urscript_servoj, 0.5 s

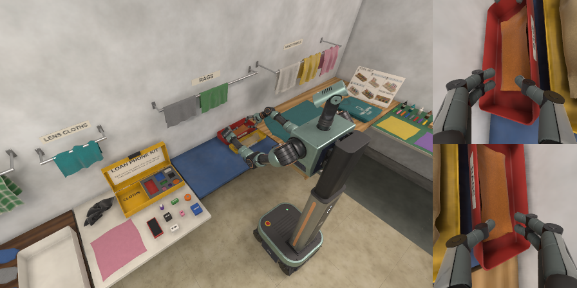R joints 37 -4 62 26 -63 -14, 737 -100 870, 56 45 -70, 77 3 63, 32, tips 0 -25 146, 12 24 146, -12 24 147. L joints 36 -2 61 36 -62 -17, 730 93 869, 54 -55 -64, -78 -3 -63, 33, tips 0 26 145, 12 -24 146, -12 -24 146. Torso joints 700. Base. Camera -389 951 2072, 61 -39 -69, -56 -83 -3
servoj([0.6505, -0.0671, 1.0865, 0.4479, -1.1061, -0.2484]) # right
rq_move(191) # right
set_thumb([0.000, -0.025, 0.146]) # right
set_index([0.012, 0.024, 0.146]) # right
set_middle([-0.012, 0.024, 0.147]) # right
servoj([0.6330, -0.0309, 1.0680, 0.6339, -1.0901, -0.2954]) # left
rq_move(188) # left
set_thumb([0.000, 0.026, 0.145]) # left
set_index([0.012, -0.024, 0.146]) # left
set_middle([-0.012, -0.024, 0.146]) # left
set_torso([0.700])
set_base([0.000, 0.000, 0.0000])

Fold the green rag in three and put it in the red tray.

servoj([0.4954, -0.0772, 1.3761, 0.4420, -1.1209, -0.2572]) # right
rq_move(190) # right
set_thumb([0.000, -0.026, 0.145]) # right
set_index([0.012, 0.024, 0.147]) # right
servoj([0.4760, -0.0402, 1.3600, 0.6197, -1.0977, -0.2971]) # left
rq_move(189) # left
set_thumb([0.000, 0.025, 0.145]) # left
set_middle([-0.012, -0.025, 0.146]) # left
